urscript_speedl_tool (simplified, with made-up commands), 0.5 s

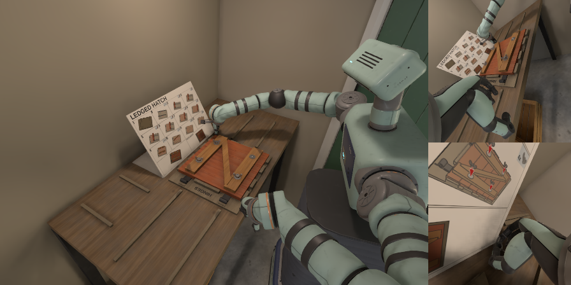R 21 713 1045, 0 100 0, 7 0 100, 5, tips 14 25 90, 15 49 92, 5 37 58. L 112 591 403, 0 100 0, 38 0 -92, 27, tips 13 -12 91, 13 -67 91, 6 -37 62. Base. Camera 713, 1 60 80, 100 -1 0

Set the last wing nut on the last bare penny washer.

right: speedl(in_tool([-0.003, -0.004, -0.075, 0.00, 0.00, -0.05]), a=5)
right: rq_move(255)
right: set_thumb([0.001, -0.007, 0.004])
right: set_index([-0.002, 0.005, 0.003])
right: set_middle([0.000, 0.002, -0.003])
left: speedl(in_tool([0.000, 0.000, 0.000, 0.00, 0.00, 0.00]), a=5)
left: rq_move(170)
left: set_thumb([0.000, 0.000, 0.000])
left: set_index([0.000, 0.000, 0.000])
left: set_middle([0.000, 0.000, 0.000])
set_base([0.000, 0.000, 0.000])
